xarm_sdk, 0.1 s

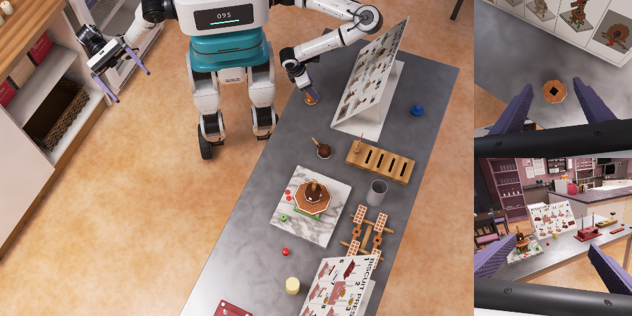R 350 -340 395, 82 56 -16, 51 -82 -27, 128. L 239 317 76, -6 41 -91, 99 12 -1, 71. Base. Camera 1384 3 1725, -47 -1 -88, 11 99 -7
right.set_servo_cartesian([349.8, -339.8, 395.4, -120.8, -72.0, -26.2])
right.set_gripper_position(850)
left.set_servo_cartesian([238.6, 316.6, 75.5, -179.5, -24.5, 96.9])
left.set_gripper_position(472)
base.move(0.0, 0.0, 0.0)

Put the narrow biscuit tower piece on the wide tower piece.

right.set_servo_cartesian([349.7, -339.8, 395.5, -120.8, -72.0, -26.2])
left.set_servo_cartesian([238.6, 316.6, 65.5, -179.5, -24.5, 96.9])
left.set_gripper_position(452)
base.move(0.1, 0.0, 0.0)
